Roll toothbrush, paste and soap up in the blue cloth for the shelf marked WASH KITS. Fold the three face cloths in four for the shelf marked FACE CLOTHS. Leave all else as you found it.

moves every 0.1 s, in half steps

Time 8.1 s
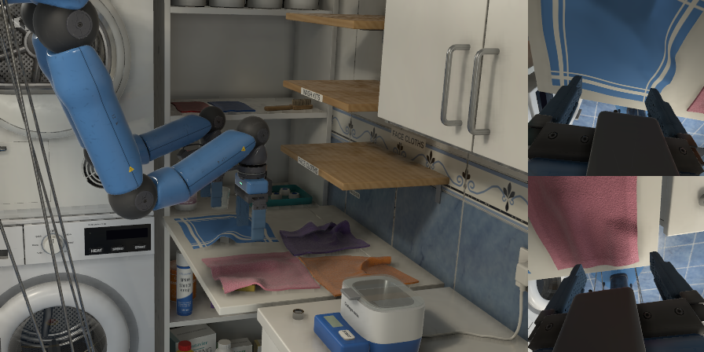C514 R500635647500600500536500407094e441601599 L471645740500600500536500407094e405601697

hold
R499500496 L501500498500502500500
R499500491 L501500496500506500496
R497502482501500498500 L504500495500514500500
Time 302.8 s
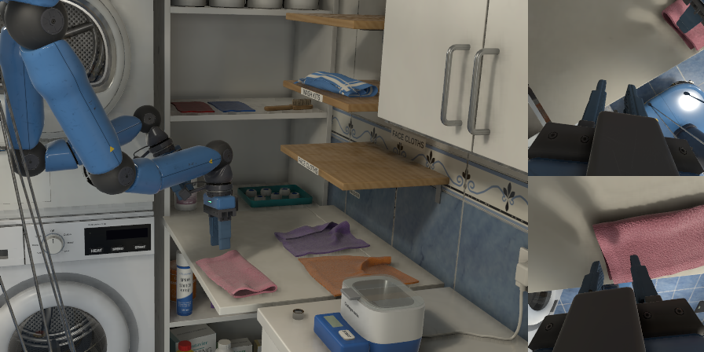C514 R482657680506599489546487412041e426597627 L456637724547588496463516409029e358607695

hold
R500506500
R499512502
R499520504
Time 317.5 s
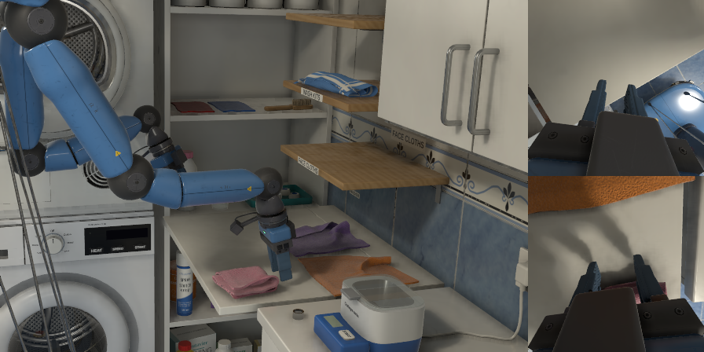C514 R520663652519598507532500405050e437596614 L456637723547588497463516409029e358607695

hold
R500504500
R498510499
R494512498
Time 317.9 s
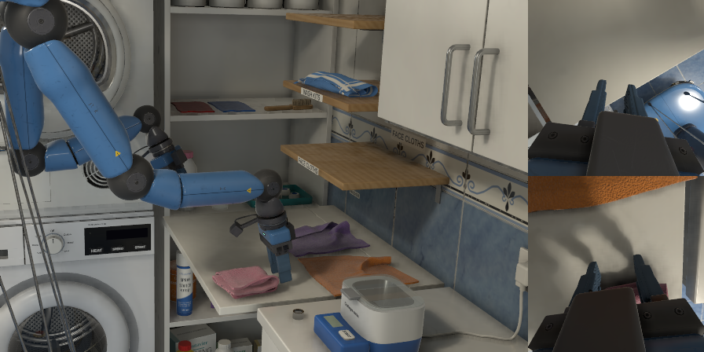C514 R520665652519598507533500405050e437596614 L456637723547588497463516409029e358607695

R491514495
R489510494
R487504494
R485500495
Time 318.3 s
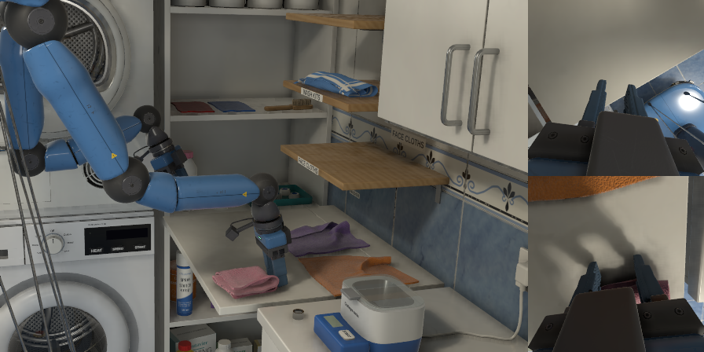C514 R517667651519598507532500405050e435597613 L456637723547588497463516409029e358607695

R483500495
R483498493
R483498493
R482500492
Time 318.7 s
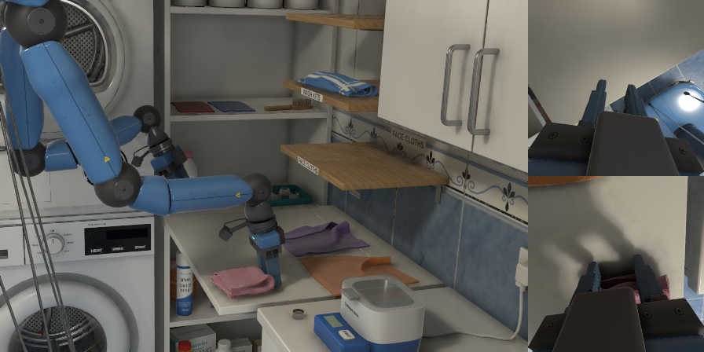C514 R513666650519598507533500405050e431599611 L456637723547588496463516409029e358607695

R479500493
R476500490
R476500490
R476502490
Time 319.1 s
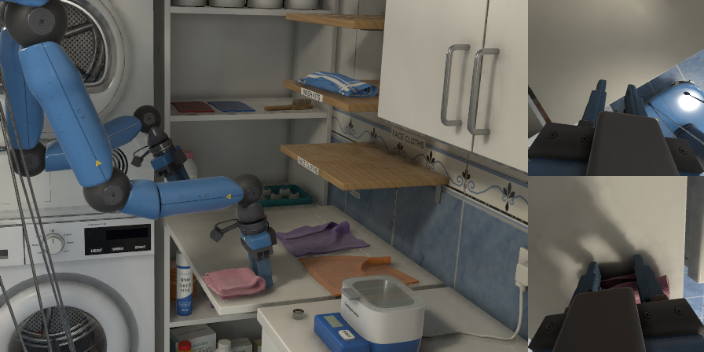C514 R508666648519598507532500405050e426601609 L456637723547588496463516409029e358607695

R476500490
R474500490
R474500490
R482500492
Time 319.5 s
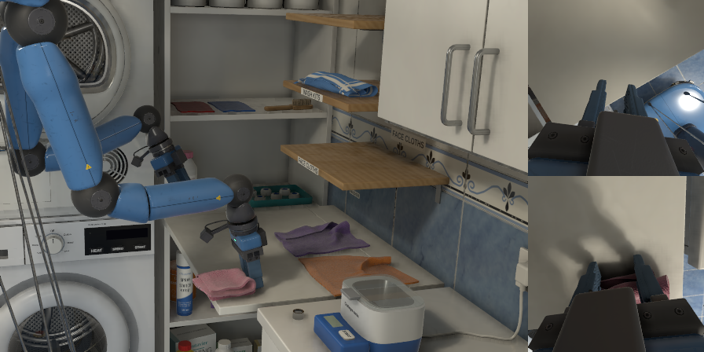C514 R503666646519598507533500405050e421603607 L456637723547588496463516409029e358607695

R487500494
R494500498
hold
hold
hold
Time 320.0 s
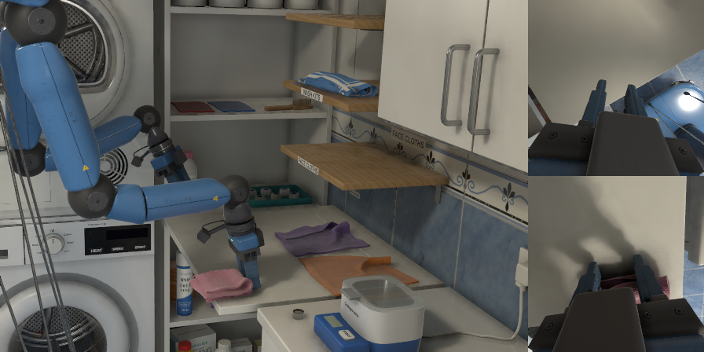C514 R502666645519598507533500405050e419604606 L456637723547588497463516409029e358607695

R498500499
R496500499
R492500498
R491500495
